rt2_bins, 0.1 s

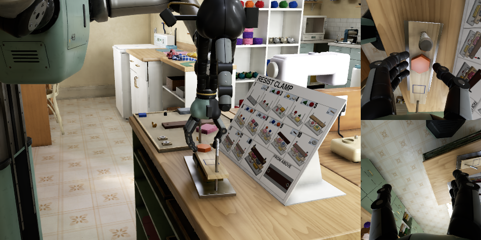R 455 -372 342, 0 0 -100, 0 100 0, 126, tips 0 -75 145, 23 74 147, 0 74 147, -23 74 147. L 475 63 85, -2 0 -100, 99 12 -2, 52, tips 0 35 145, 23 -33 146, 0 -34 147, -23 -33 146. Base. Camera 379 -945 461, 2 96 -28, 100 -2 0

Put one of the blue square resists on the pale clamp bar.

0 128 128 128 128 128 128 0 128 128 128 128 128 128 128 128 128 128 128 128 128 128 131 128 128 128 152 128 126 128 128 128 128 128 128 128 128 128 128 128 128 128
